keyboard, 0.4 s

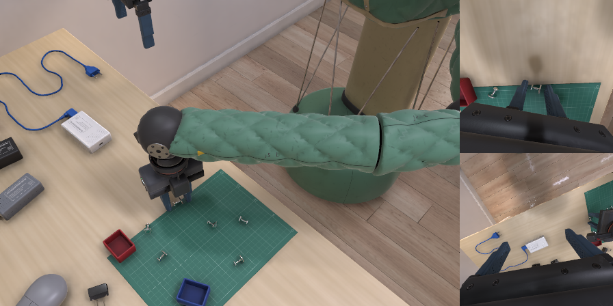R -189 487 714, 0 100 0, 57 0 -82, 110. L -108 730 464, 1 100 0, 87 0 49, 33. Camera 744, 0 78 63, 100 0 0

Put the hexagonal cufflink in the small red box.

L> a1 x23
